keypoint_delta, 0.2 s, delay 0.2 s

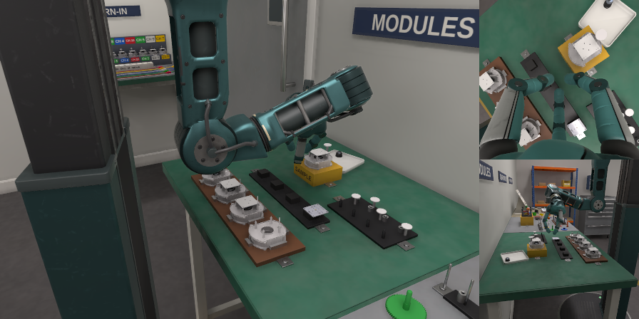R 131 326 756, 0 88 48, 76 32 -57, 22, tips 0 -19 152, 17 10 153, -17 10 153. Base. Camera 429, -1 42 91, 100 2 0

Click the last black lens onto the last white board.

R487497518557499505582455531t500500500i500500500m500500500
